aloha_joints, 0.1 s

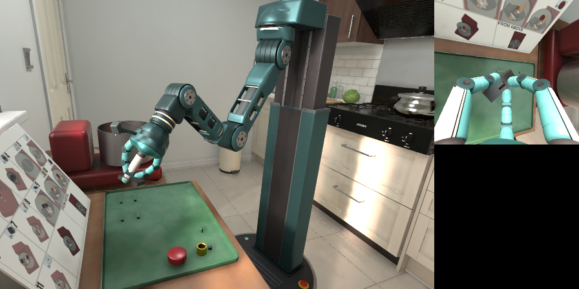R joints -11 32 99 3 -86 127, 633 46 156, 37 -40 -84, -62 -78 9, 21, tips 0 -23 152, 10 6 148, -20 12 152. Torso joints 614. Base. Camera 824 664 445, -58 -75 -31, -80 60 4
[-0.192, 0.565, 1.731, 0.060, -1.506, 2.224, 0.14, 0.000, -0.023, 0.152, 0.010, 0.006, 0.148, -0.020, 0.012, 0.152, 0.614, 0.000, 0.000, 0.000]

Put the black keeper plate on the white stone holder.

[-0.107, 0.579, 1.826, 0.048, -1.626, 2.234, 0.04, 0.000, -0.014, 0.149, 0.008, 0.005, 0.148, -0.010, 0.006, 0.148, 0.614, 0.000, 0.000, 0.000]
